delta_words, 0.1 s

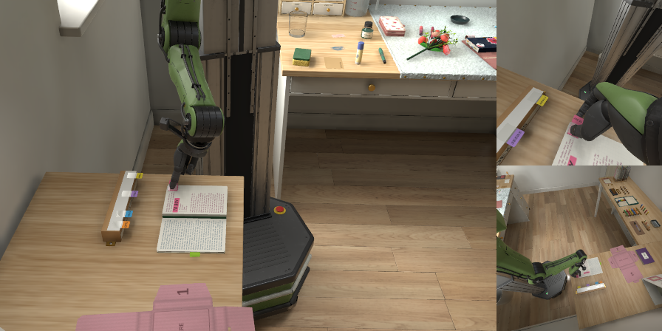R -160 801 1004, -34 89 -29, -3 30 95, 7, tips 16 32 125, 15 62 126, 6 44 75, -10 40 66. Base. Camera 827, 2 60 80, 100 -3 0

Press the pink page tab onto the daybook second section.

R left 2 down 4 tipaway 0 close 1t499501500i500499500m500500499r500500499 B500500500
